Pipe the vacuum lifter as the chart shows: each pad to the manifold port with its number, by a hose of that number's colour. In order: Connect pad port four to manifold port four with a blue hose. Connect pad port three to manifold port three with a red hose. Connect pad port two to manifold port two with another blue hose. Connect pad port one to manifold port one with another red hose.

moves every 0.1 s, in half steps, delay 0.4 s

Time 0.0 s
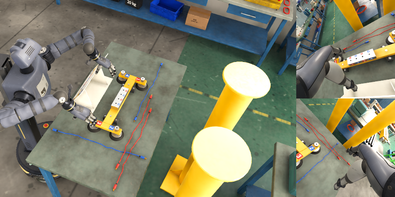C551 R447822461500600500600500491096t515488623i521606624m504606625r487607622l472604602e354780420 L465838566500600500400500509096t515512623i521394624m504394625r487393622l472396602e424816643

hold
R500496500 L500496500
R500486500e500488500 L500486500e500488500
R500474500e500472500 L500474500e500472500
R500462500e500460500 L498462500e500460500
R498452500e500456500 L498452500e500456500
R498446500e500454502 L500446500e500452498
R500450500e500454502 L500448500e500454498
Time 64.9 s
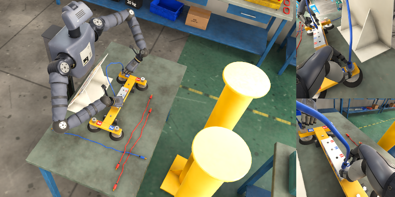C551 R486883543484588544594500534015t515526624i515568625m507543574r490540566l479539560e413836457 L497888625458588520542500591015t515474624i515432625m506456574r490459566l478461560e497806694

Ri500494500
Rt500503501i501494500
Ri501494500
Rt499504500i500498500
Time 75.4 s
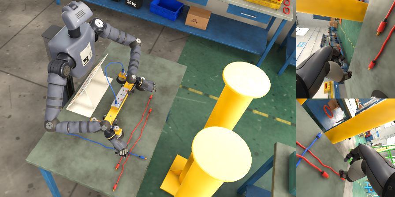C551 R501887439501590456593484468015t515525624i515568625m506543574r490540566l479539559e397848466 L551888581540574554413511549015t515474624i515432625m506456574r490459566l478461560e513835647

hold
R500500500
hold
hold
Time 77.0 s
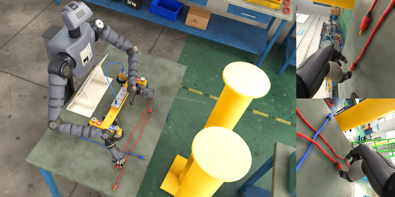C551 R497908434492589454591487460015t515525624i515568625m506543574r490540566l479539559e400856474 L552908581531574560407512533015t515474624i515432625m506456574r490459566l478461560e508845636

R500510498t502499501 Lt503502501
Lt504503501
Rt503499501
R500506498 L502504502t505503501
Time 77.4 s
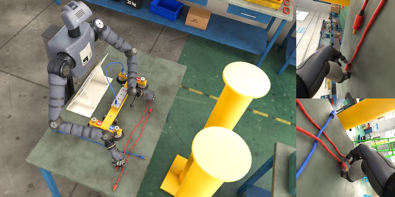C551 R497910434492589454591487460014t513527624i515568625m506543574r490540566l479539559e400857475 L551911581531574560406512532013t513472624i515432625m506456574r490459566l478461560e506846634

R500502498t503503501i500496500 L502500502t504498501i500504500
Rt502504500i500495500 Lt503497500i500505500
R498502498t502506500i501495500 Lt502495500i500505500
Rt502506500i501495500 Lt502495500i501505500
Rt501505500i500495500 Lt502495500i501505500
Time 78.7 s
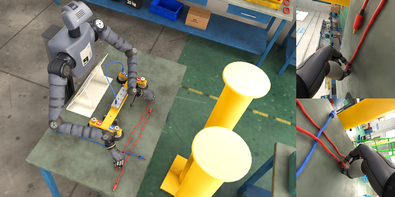C551 R497910434492589454591487460003t514534625i516560626m506543574r490540566l479539559e400857474 L552911582531574560406512533003t514466624i516441625m506456574r490459565l479461559e507846635

Ri501490497m500500497r500500497l500500498 Lm500500497r499500497l501499498
Rt502510497m500500497r500500497l500500498 Lm500500497l501499498
R500496500 L500496500m500500497r500499497l500499498
R500476502502500500500m500500497r500501498l500501498 L498474500498502502500
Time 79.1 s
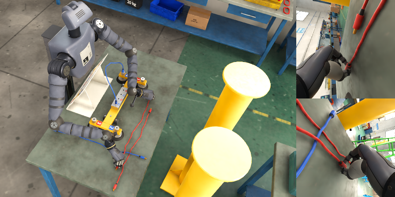C551 R497910434492589454591487460002t514534624i516559625m506544570r490540561l479540556e400857475 L552911582531574560406512533003t514467624i516441625m506456570r491459561l479460556e507846635

R498452504508498499500 L496448498493502505500m500500497r500499498l500500498e518476524
R491432509518494498500e478462460 L492428497487506513500e524464543
R485422513528492497500m500501498r499501499l500501499e471450451 L486416499480512520500t502489497i502510497m500499498r499499499l500499499e522460558
R484420517533492495500t502511497i502489496e470446455 L482412498476514524500t502487496i502513496e518458564
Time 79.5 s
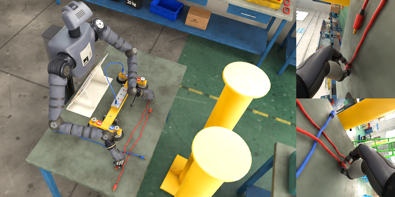C551 R497909434492589455591488459003t514534624i516559626m506544566r490540558l479540553e400856474 L552909581531574560406512533003t514467624i516441625m506456566r490459558l479459553e507845636

R484422521535492495500t502513496i502487495r500501499 L482412496476514524500t502485495i503515494r500499499e512458557
R482428524535490495500t502515495i503485494r500501499 L480420494476514524500t502483494i503517493r500499499e507464551
R477434528535490495500t502518494i503483493 L477430492474512524500t502480493i503519492e503470547
R475444534537490496500t502520493i503481493r500501499 L471440489474512524500t503478492i503520491
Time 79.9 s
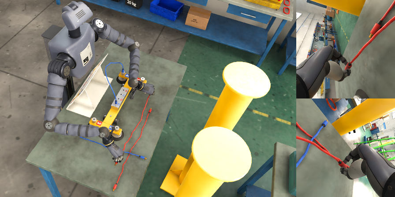C551 R495895437495595468592492462003t514534624i516559626m506545564r490541557l478541552e395850467 L549895580526583549408506538003t514467624i516441625m506455563r490458557l478459551e511840644

R472452539537490496500t503522491i503479491 L467446489476514524500
R467462545535492493500 L463458486476514524500t503485495i502514495
R463470551535492493500t503521492 L459470486476514524500t503483494i503516494
R460480556537490496500 L451480483475514526500t503489497i502509497m500500499
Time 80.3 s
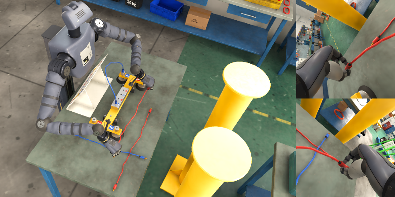C551 R490880445501600495595498468003t514534624i516559625m506545563r490542556l478542551e387836459 L543877578513595528412498548003t513466624i516442625m506455563r490457556l478458551e513831657

R458486560535490495500 L448486481473514526500t502491497i501509497
R456492562535490495500 L448490479474514524500i501509497
R456494564535490495500 L448492481476512524500t502489497i501510496
R456494564535492495500 L448492479476512524500t502490497i501509497
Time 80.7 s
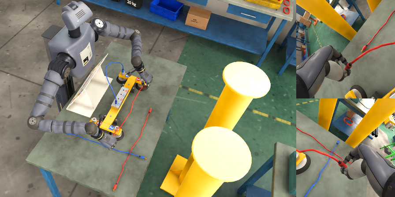C551 R483873456504598521597501474002t514535624i516559625m506545563r490543556l478542551e378830458 L533870574497600510419492558003t513466624i516442625m506455563r490457556l478458551e511829664

R455496566534492497500 L448494479474514524500
R457496566534490497500 L446494479474514524500e486504523
R457494566535490495500 L446494479474514524500
R457494566537490496500 L448494479476514524500
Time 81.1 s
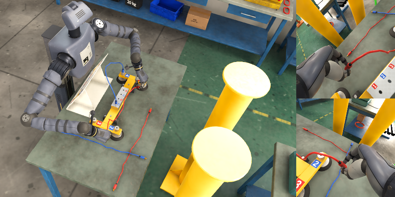C551 R475871469506591542598503481002t514535624i516559625m506545563r490543556l478542551e370830461 L523868569482598494425490566004t513467624i516442625m507455562r490457556l478458551e508830668

R455496566537490496500 L448494479476514524500
R455498566535490495500 L446494479474514524500
R458500564533490495500t503515495i502485494 L448498479474514524500
R460512562533490495500t502509498i501491497l500500499 L450508479476512524500
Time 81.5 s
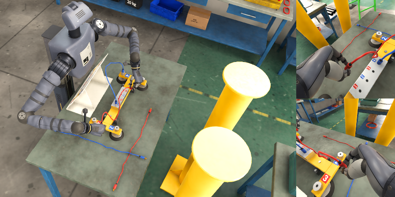C551 R465869484505577564599503488002t514535624i516559625m506545563r490543556l478542551e362836470 L511867564464591479435492575004t514467624i516441625m507455562r490457556l478458551e505831673

R464528557530492497500 L452524479478512522500t502491498
R476546538522494498500 L465544485482510516500
R486556521512496499500t502510497 L481558490489506511500
R495554510506498499500 L490556495493502505500t501490497
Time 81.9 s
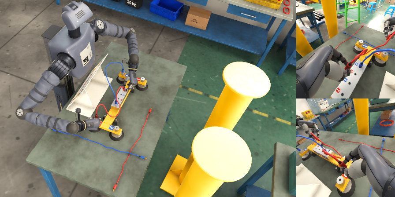C551 R456868499503559581600501495003t514534624i516559625m506545563r490543556l478542551e355842480 L499866559447578468444496583004t514467624i516441625m507455562r490457556l478458551e502835675

R497542506504498498500 L492546497496502504500
R498524504 L496526500
L500508500500500500500
L500500502
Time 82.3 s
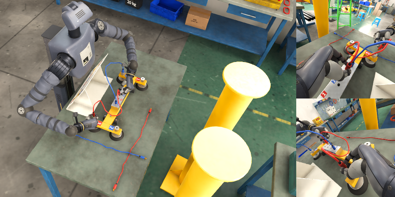C551 R451878507500546589600500499003t514534624i516559625m506545563r490543555l478542550e353847489 L492875556437568463449499586004t515467624i516441625m507455562r490457556l478458551e497841674

Lt499491497i502510497
hold
hold
hold
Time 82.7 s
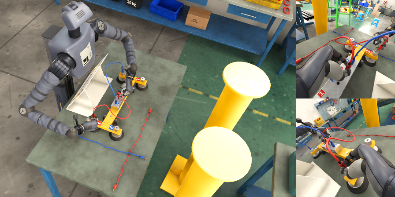C551 R451882507500545589600500500003t515533624i516559625m506545563r490543555l478542550e354850491 L491880556436567463450500586004t515467624i516441625m507455562r490457556l478458551e495844673

hold
Rt500510497
Lt503490498i501509497
hold
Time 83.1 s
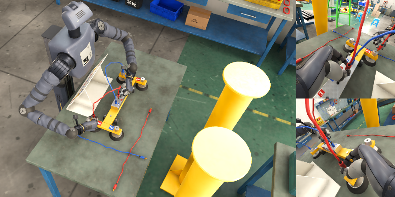C551 R451882507500545589600500500003t515533624i516559625m506545563r490543555l478542550e354850491 L491879556436567463450500586004t512467624i516441625m507455562r490457556l478458551e495843673

hold
hold
hold
hold
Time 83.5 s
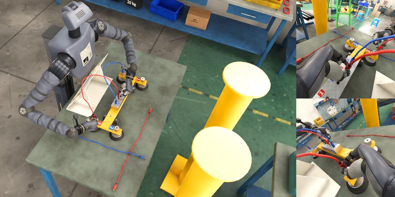C551 R451882507500545589600500500003t514534624i516559625m506545563r490543555l478542550e354850491 L491879556436567463450500586003t512467624i516442625m507455562r490457556l478458551e495843673

hold
hold
R500502500 L500502500504500502500
R500506498 L500504500508500505500t504490497
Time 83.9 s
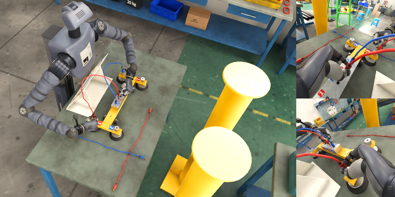C551 R451882507500545589600500500003t513534624i516559625m506545563r490543555l478542550e354850491 L491879556436567463450500586003t512467624i516442625m507455562r490457556l478458551e495843673

R502508498 L502506500506500503500
R502508500 L500506500
R500508500 L500508500
R498510500 L500510500
R500510500 L500510500
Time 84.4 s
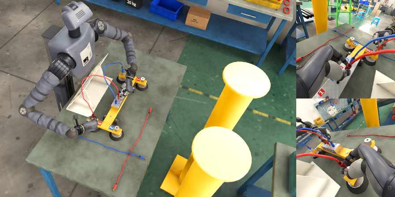C551 R451883507500545589600500500003t513534624i516559625m506545563r490543555l478542550e355850491 L491880556434567465450496586003t513467624i516442625m507455562r490457556l478458551e496843673

R500508502 L498508500
Rt502513496i502489496
R500502500t501515495i502487495 L500500500502500500500t503489497i501510497
R500502500t502517494i503485494 Lt503486496i501512496m500500501
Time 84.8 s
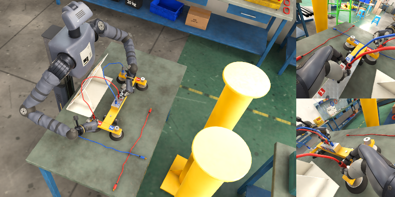C551 R451885507500545589600500500003t514534624i516559625m506545563r490543555l478542550e355850491 L491882556435567465450496586004t513467624i516442625m507455562r490457556l478458551e496844672

Rt502519493i503483493 Lt503489497i501510497
Rt502521492i503481492 Lt503490497i501509497
Rt502522491i503480491
hold
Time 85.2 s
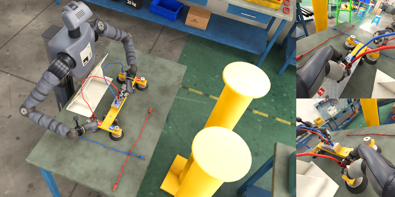C551 R451885507500545589600499500003t515534624i516558625m506545563r490543555l478542550e355851491 L491882556435567465450496586003t514467624i516441625m507455562r490457556l478458551e496844672

R500498502 L500504500
R500492500t506513496i496486494 L502508500
R500490500t509506499i493491496 L500510500t503489497i502510497
R500490500t511506499 L500512502t502487496i502512496
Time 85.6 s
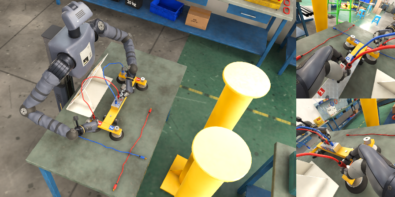C551 R451885507500545589600499500001t513535624i521558625m506545563r490543555l478542550e355851491 L491882556435567465450496586003t514467624i516441625m507455563r490457556l478458551e496844672

R500492500t510509498i499491497 Lt501484495i502514495
Rt505510497i501493498 Lt501482494i503516494
Rt498505499i500497500l500500501 L498508500t501480493i503519492
Rt497505499i500496499r500500501l501500501 Lt501479492i503521491
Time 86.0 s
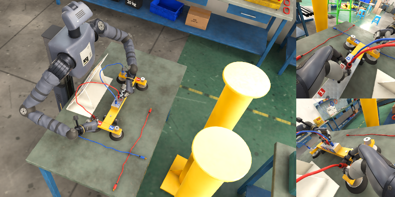C551 R451884507500545589600500500002t512534624i516558625m506545563r490543555l478542550e355850491 L491883556435567465450496586003t515467624i516441625m507455563r490457556l478458551e495844672

Rt497499502i500502502m500499512r500497511l501497509
Rt498500502i500501502
Rt499502501i500499501
Rt499504500i500496500
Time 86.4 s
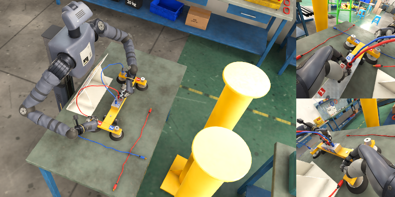C551 R451883507500545589600500500000t517541623i517553624m506545563r490543556l478542551e354850491 L491884556435567465450496586003t515466624i516442625m507455563r490457556l478458551e495845672

Rt500508497i501492497m500500499r500501499
Rt501517493i503483493m500500497r500500497l501501498
Rt502515494i503486494r500500497
Rt501505499i501495499m500500497r500500497l501501497 Lt500481493i503518492
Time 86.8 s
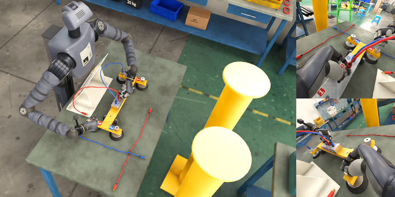C551 R451883507500545589600500500000t515540625i517554626m506544574r490540566l479539559e354850491 L491884556435567465450496586002t515466624i516442625m507455563r490457556l478458551e495845672

Rt500504499i500497499m500500497r500500497 L498502502503500494500t499485495i502515494
Rm500500497r500500497l500500498 L498500502505500490500t499489496i502511496
Rt500504498m500500497r500501498l500500498 Lt499491497i502509497
Rt501504498 L500502500t500492498i502508498
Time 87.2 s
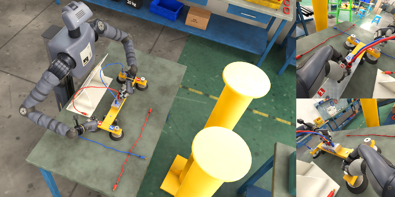C551 R451883507500545589600500500000t515543624i517552625m506544572r490540564l479539558e354850491 L491884556435567465450496586002t515466624i516442625m507455563r490457556l478458551e495845672

Ri501496499 Lt500493498i501507498
L500500500
Rm500500501 Lt499493498
hold
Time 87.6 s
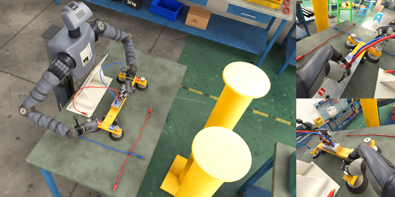C551 R451883507500545589600500500000t514542624i516553626m506544568r490541560l479540555e354850491 L491884556438571467450496586003t514467624i517441625m507455563r490457556l478458551e496844672

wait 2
L500504500t500491497i501509497m500500501r500500501
L500506500t501484495i502516494l500501501
Ri501497499l500500501 L500508500t501478492i503521491
L500510500
Rt500504499 L500510502i504521491m500500499r500500499l501499499
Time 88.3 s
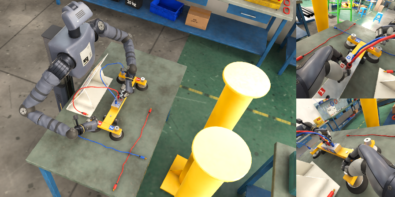C551 R451883507500545589600500500000t515542624i517553626m506544568r490541560l479540554e354850491 L491884556438571467450496586004t514467624i516441625m507455563r490457556l478458551e496844672

Lt501478492
hold
hold
L500506502t500489496i501511496
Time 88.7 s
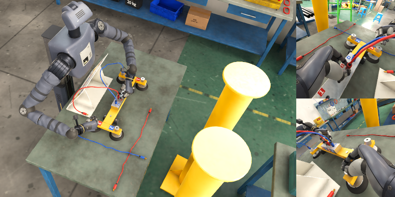C551 R451883507500545589600500500000t515542624i517553626m506544568r490541560l479540555e354850491 L491884555438571466450496586003t514466624i516442625m507455564r490457557l478459552e496844672

L500502500t499500500i499500500
L498500500503500494500t500502500i500499500
L496498500505500488500t500502500i500497500
L494496499508500481500t500503500i500497500
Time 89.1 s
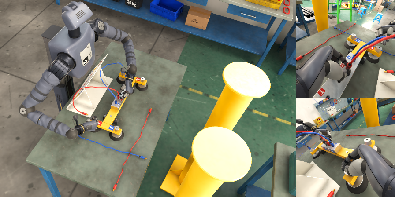C551 R451883507500545589600500500000t515542624i517553626m506544568r490541560l479540555e354850491 L491884556438571466450496586003t514466624i516442625m507455563r490457556l478458551e496844672

L492492497510502477500t500503500i499497500
L492492497510502475500
Rt500503499 L494492497510500477500i500498500m500500502r500501502l500501501
L494494499508500481500t501501500i500498500r500503503
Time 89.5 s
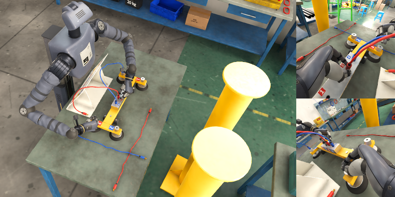C551 R451883507500545589600500500000t515542624i517553626m506544568r490541560l479540555e354850491 L491884556440574468449497586006t514469624i516440625m507455563r490457556l478458551e496844672

L496496500505500486500m500501507r500502506l501502505
Rt500503498 Li500499500m500501504r500501504l500501503
Lm500501506r500500503l501502503
L500500500m499500505r500500502l501502503
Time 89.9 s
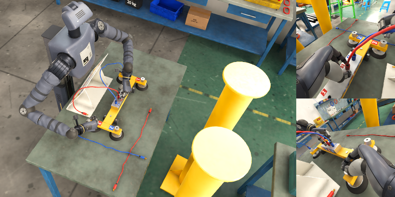C551 R451883507500545589600500500000t515542624i517553626m506544568r490541560l479540555e354850491 L490883555454585474450499586010t514471624i515437625m507455563r490458557l478458551e497845670

Lm499500505r500500502
Lm500500502r500500502l500500502
Lm500500501r500500502
L502500500t500496500i500503500r500500502l500499502
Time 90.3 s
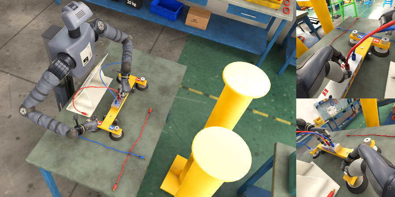C551 R451883507500545589600500500000t515541623i518553626m506544568r490541560l479540555e354850491 L490883555459588476449500586011t515472624i515435625m507457570r490460562l479461556e497845669

Li500504500
Lt500496500i500504500
Lt500496500i500505500
Li500505500
Lt500499500i500501500
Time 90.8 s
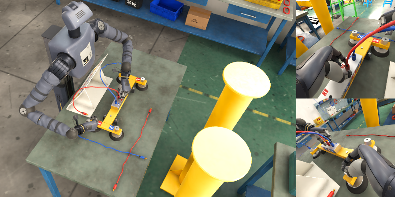C551 R451883507500545589600500500000t515541623i518553626m506544568r490541560l479540555e354850491 L490883555459588476450500586009t515470624i516436625m506457574r490460566l479461559e497845669

Lt501493498i501507497m500500499r500500499l500500499
Lt501486495i502514494m500500497r500500497l500500497
Rt501504499 Lt502482493i503517493l501500497
Lt502483494m500500497r500500497l501499497
